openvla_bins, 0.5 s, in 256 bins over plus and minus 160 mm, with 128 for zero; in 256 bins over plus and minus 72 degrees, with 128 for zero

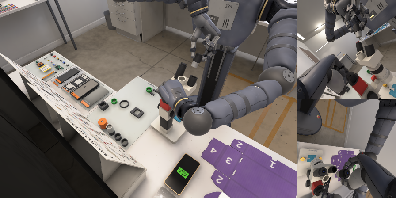R 182 -155 643, -28 94 20, 94 23 26, 23, tips 15 27 124, 23 65 125, 6 65 125, -11 43 56, -22 42 51. L 73 -17 658, -21 15 97, 25 96 -10, 0, tips 21 -44 80, 18 -48 124, 6 -44 74, -10 -40 66, -22 -39 60. Base. Camera 754, -5 -66 -75

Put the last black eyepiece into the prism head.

132 147 145 128 125 126 21 128 128 128 128 128 128 128 128 128 128 128 128 128 128 128 128 128 128 128 128 128 0 128 128 128 128 128 128 128 128 128 128 128 128 128 128 128 128 128 128
